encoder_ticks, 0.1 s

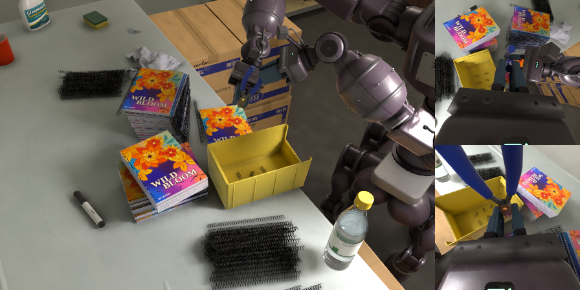R joints 2 107 3 116 -23 -3 101, 657 -402 219, 83 42 -37, 53 -78 31, 17. L joints 105 2 -46 77 -140 67 32, 634 -346 325, 48 -69 -55, -83 -57 -1, 11. Torso joints 152. Camera 1334 124 939, -51 -46 -73, -68 73 1
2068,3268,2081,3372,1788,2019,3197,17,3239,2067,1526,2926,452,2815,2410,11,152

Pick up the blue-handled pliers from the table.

2069,3268,2080,3372,1788,2019,3197,57,3240,2067,1524,2926,448,2816,2410,0,152
